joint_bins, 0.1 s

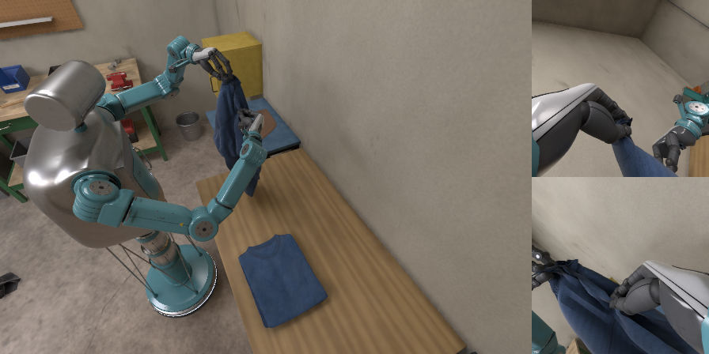R joints 55 20 -22 85 98 -57 47, 539 -38 1394, -29 96 0, 96 29 0, 0, tips 16 40 125, 22 49 125, 5 47 125. L joints 85 24 -40 99 71 -53 14, 505 -10 1527, 42 -64 -64, -36 53 -77, 2, tips 14 -33 124, 21 -49 125, 3 -52 127. Torso joints 477. Base. Camera 299 -811 1924, 26 61 -75, 91 -41 -2

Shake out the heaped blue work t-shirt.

129 130 127 130 126 128 129 0 128 128 128 128 128 128 128 128 128 128 128 128 128 128 128 128 0 128 128 128 128 128 128 128 128 128 128 128 128 128
